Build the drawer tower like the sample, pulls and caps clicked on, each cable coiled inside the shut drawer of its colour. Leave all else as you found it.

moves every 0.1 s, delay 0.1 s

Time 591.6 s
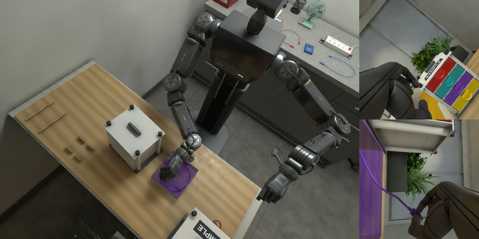C559 R508725314417549474500454411002t515527591i515546592m506538553r491536547l482535542e521699418 L596688287470586458570550551015t514480590i514441592m506463562r492466555l482467550e686676359

R502498519494505492500
R502498517493506491500
R502499515493507491500
R503504512493508489500
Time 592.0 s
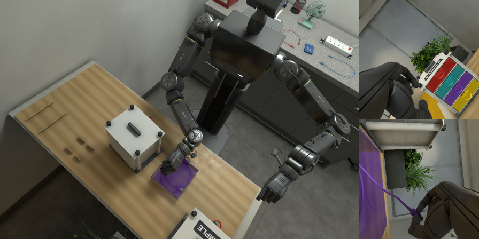C559 R510725320420555475491449415002t515527591i515546593m506538553r491536547l482535542e518703422 L596688288470586458570550551015t514480590i514441592m506463562r492466555l482467550e686676359

R505511509493509487500
R505521507494511482500
R505530506495513479500
R505539505496514475500e520504493
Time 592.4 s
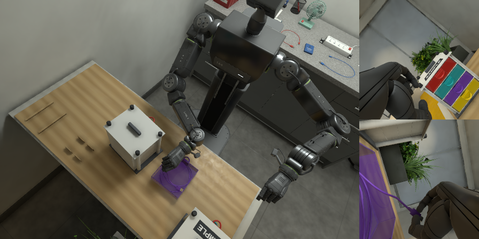C559 R511729324428566479473445421002t515527591i515546593m506538553r491536547l482535542e521706423 L596688287470586458570549551015t514480590i514441592m506463562r492466555l482467550e686676359

R505541504496513474500e515498491
R504529503497509481500e509496492
R502514502499505490500
L500499502
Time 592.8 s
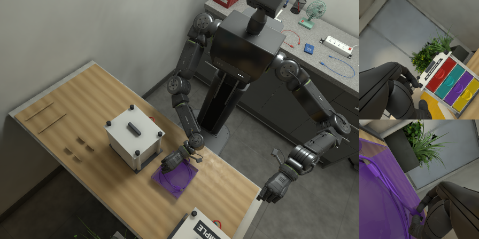C559 R514743325446583485447453430002t515527591i515546593m506538553r491536547l482535542e527707421 L596688287470586458570550551015t514480590i514441592m506463562r492466555l482467550e686676359

hold
hold
hold
hold
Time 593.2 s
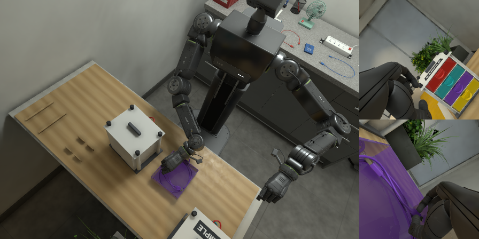C559 R514744325449585486444455430002t515527591i515546593m506538553r491536547l482535542e527706420 L596688287470586458570549551015t514480590i514441592m506463562r492466555l482467550e686676359

R498499501 L499499502
R497498502 L498499503
hold
hold
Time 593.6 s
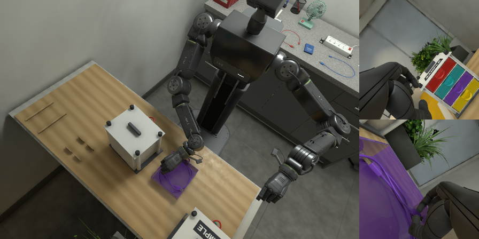C559 R513744325449585486444455430002t515527591i515546593m506538553r491536547l482535542e527706420 L596688288470586458570550551015t514480590i514441592m506463562r492466555l482467550e686676359

hold
hold
hold
hold
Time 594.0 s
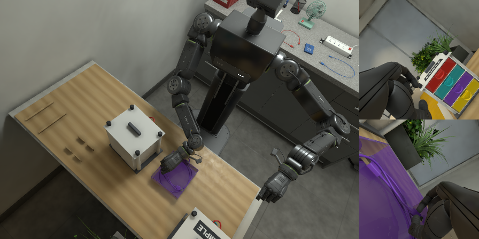C559 R513744325449585486444455430002t515527591i515546593m506538553r491536547l482535542e527706420 L596688288470586458570550551015t514480590i514441592m506463562r492466555l482467550e686676359

hold
Rt500518489i504482485
Rt500508496i502491495
Rt500499500i500501500
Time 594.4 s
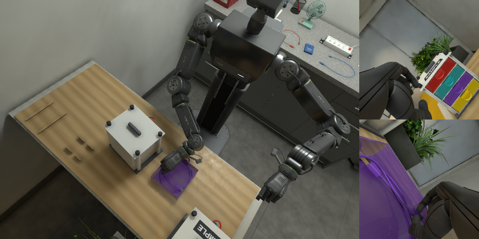C559 R513744325449585486444455430002t515527591i516546593m506538553r491536547l482535542e527706420 L596688288470586458570550551015t514480590i514441592m506463562r492466555l482467550e686676359

hold
Rt501497500i499502500
Rt500497500i499503500
Rt500495500i499505500
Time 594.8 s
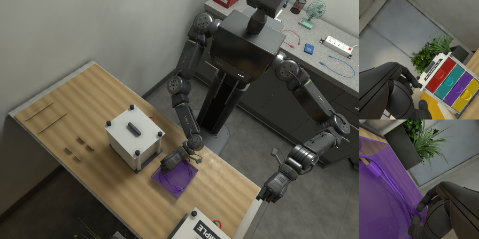C559 R513744325449585486444455430005t515525591i516548593m506538553r491536547l482535542e527706420 L596688288470586458570550551015t514480590i514441592m506463562r492466555l482467550e686676359

Rt499494500i499509499m500499504r500499504l500499501
Rt499498499m500498506r500499503l500498505
Rm500499507r500498506l500499503
Rm500500505r500499504l501499505
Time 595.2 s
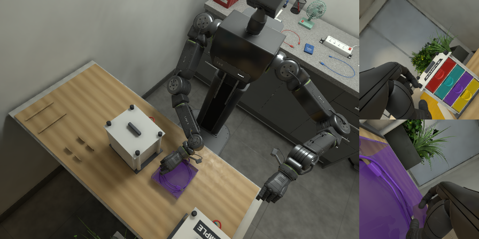C559 R513744325449585486444455430013t515521591i515556592m506536557r491535550l482534545e527706420 L596688288470586458570549551015t514480590i514441592m506463562r492466555l482467550e686676359

R500497501t500501500m500500504r500499504
R500494501l501499503e496496498
R500487501e493494498
R499480502r500500501l500500501
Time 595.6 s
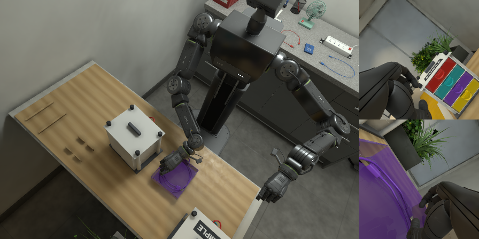C559 R513743325449585486444455430012t514522590i515557592m506536562r491534555l482533549e526706420 L596688288470586458570550551015t514480590i514441592m506463562r492466555l482467550e686676359

R500474502
R500469502
R500469501
R500472501e503501500
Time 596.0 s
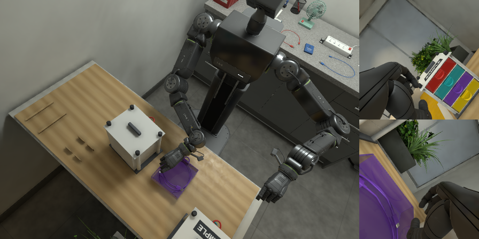C559 R513734325449585486444455430012t515522590i515557592m506536562r491534556l482533550e523704420 L596688288470586458570550551015t514480590i514441592m506463562r492466555l482467550e686676359

R500479502e508505501
R499486502e508506501
R499492502e505502500
hold
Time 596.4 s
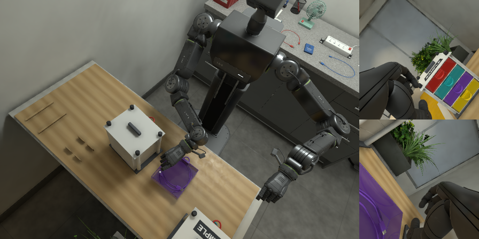C559 R513727325449585486444455430012t515522590i515557592m506536562r491534556l482533550e524705420 L596688288470586458570550551015t514480590i514441592m506463562r492466555l482467550e686676359

hold
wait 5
R501499502
hold
hold
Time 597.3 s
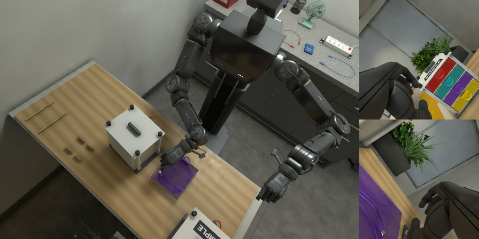C559 R513727325449585486444455430012t515522590i515557592m506536562r491534556l482533550e525705420 L596688288470586458570549551015t514480590i514441592m506463562r492466555l482467550e686676359

hold
hold
B495504498
B485511495
R502498502 B473520491
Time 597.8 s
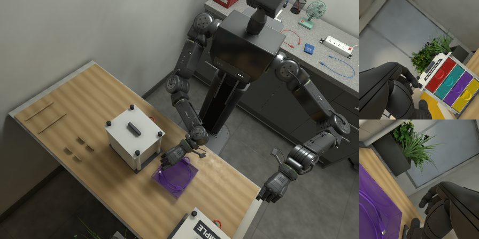C559 R514727325449585486444455430012t515522590i515557592m506536562r491534556l482533550e525705421 L596688288471586458570549551015t514480590i514441592m506463562r492466555l482467550e687676359

L506497504500500501500 B463527487
B456532485
L503499502 B454533485
B456532485
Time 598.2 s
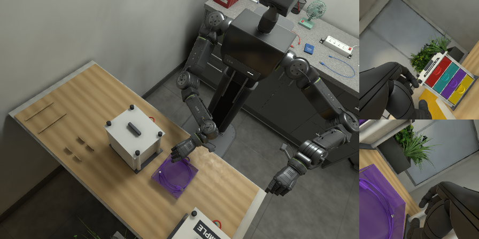C559 R527726335448585488442455432012t515522590i515557592m506536562r491534556l482533550e541705430 L608687295469586459572550549015t514480590i514441592m506463562r492466555l482467550e701675363

B463527487
B472521490
B483512494
hold
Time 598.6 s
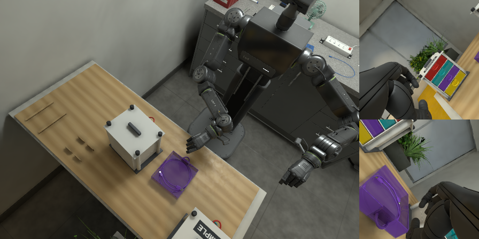C559 R542726345447584490439455435012t515522590i515557592m506536562r491534556l482533550e559705439 L621687302467586460574550546015t514480590i514441592m506463562r492466555l482467550e715676366

hold
hold
hold
hold
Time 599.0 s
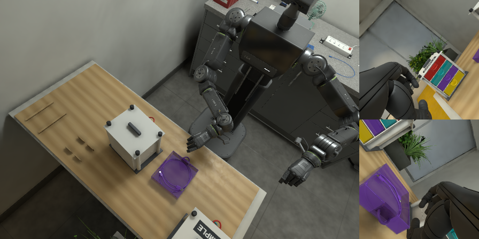C559 R541727346448585490439455435012t515522590i515557592m506536562r491534556l482533550e561705440 L620688302467586461574549546015t514480590i514441592m506463562r492466555l482467550e716676366

hold
hold
hold
hold
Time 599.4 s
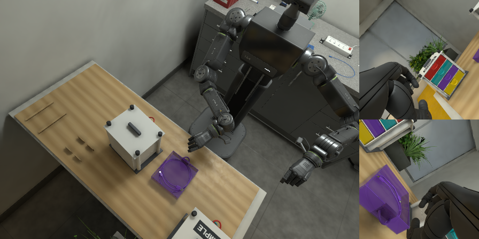C559 R542727346448585490439455435012t515522590i515557592m506536562r491534556l482533550e561705440 L621688302467586461574550546015t514480590i514441592m506463562r492466555l482467550e717676366

hold
hold
hold
Rt500499502i499502503m500500502
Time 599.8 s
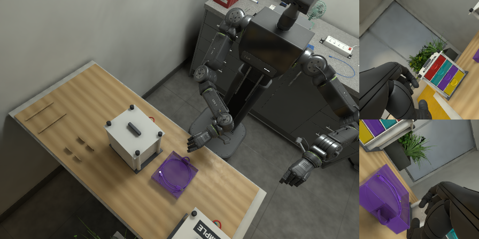C559 R542727346448585490439455435012t515522590i515557592m506536562r491534556l482533550e561705440 L621688302467586461574550546015t514480590i514441592m506463562r492466555l482467550e717676366

Rt500492509i499510510m499503515r500499507l501499503
Rt501480514i501522513m498519535r499506529l501499517
Rt499473511i503526509m498538538r498528544l498515536
Rt499477504i504520502m499545527r498550537l494545535
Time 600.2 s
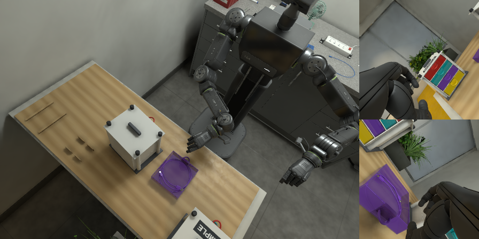C559 R542727346448585490439455435027t515514600i513569602m504539580r492532566l483531555e561705440 L621688302467586461574550546015t514480590i514441592m506463562r492466555l482467550e717676366

Rt498487499m500536509r499546518l492553519
Rt499494498m500520500r500531502l496536502
Rt499497499m500509499r500514498l500516495
Rr500507499l501507497
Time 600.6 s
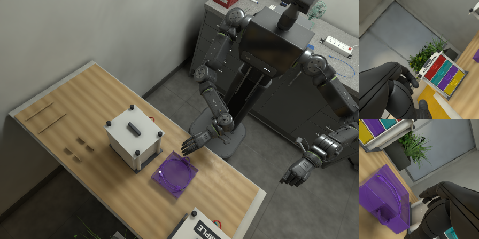C559 R542727346448585490439455435080t513491604i517588605m503586606r489583603l476581589e561705440 L621688302467586461574550546015t514480590i514441592m506463562r492466555l482467550e717676366

hold
hold
Rl500502499
R499499501500499498500t500510502i500495501m500495500r500495500l500497501
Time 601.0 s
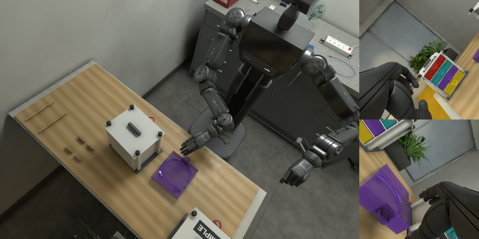C559 R542727346448585490439455435080t513489603i517588605m503590605r489590602l476587586e561705440 L621688302467586461574550546015t514480590i514441592m506463562r492466555l482467550e717676366

R498500499501497495500t500516502i500489501m500489500r500489500l500493504
R496501494503494488500t500515501i500489500m500488500r500488500l500492504
R494502489506490479500t500511500m500488500r500489500
R493503485508487472500t500509499i500493499m500488500r500488500l501493503e487477489
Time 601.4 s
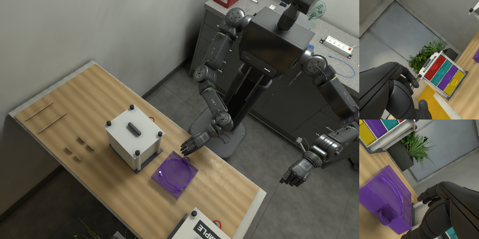C559 R542727344456589490438462431060t513505605i517576606m503579605r489579602l476581590e560704440 L621688302467586461574550546015t514480590i514441592m506463562r492466555l482467550e717676366

R492503483509486469500t500512500i500489500m500488500r500488500l500491502e484467484
R493502484509488471500t500514500i500488500m500488500r500488500l500486501e485461483
R494501488507491477500t500511500i500488500m500488500r500488500l500488500e491466483
R496499493504495485500t500502500i500494500m500494500r500494500l500492500e496475488
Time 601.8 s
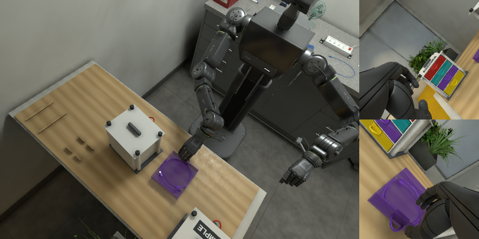C559 R540729339487599496441489420037t513516605i517566605m503566605r489566602l477570592e556695436 L621688302467586461574550546015t514480590i514441592m506463562r492466555l482467550e717676366

Rt501507498i500494499m500497499r500494500l500493500e498486493
Rt500499500i500498500m500498500r500498500l500499500
Rt500502500i500498500r500497500l500496500
Rt501514496i500492498m500495499
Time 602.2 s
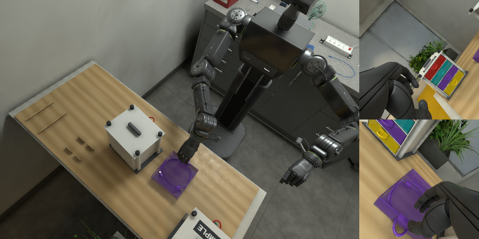C559 R540729337500600500444500417022t513523604i517558605m503559605r489558602l477560592e554689433 L621688302467586461574550546015t514480590i514441592m506463562r492466555l482467550e717676366

Rt500502500i500497500m500497500
Rt501510497i500494499m500496499
Rt499493502i500503501m500500501
Ri500502501
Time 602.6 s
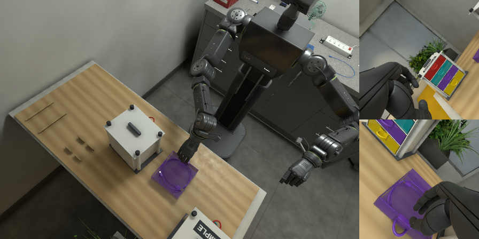C559 R540729337500600500444500417012t513529603i517553605m503555605r489556602l477558592e554689433 L621688302467586461574550546015t514480590i514441592m506463562r492466555l482467550e717676366

R499500502t499493502
hold
hold
hold
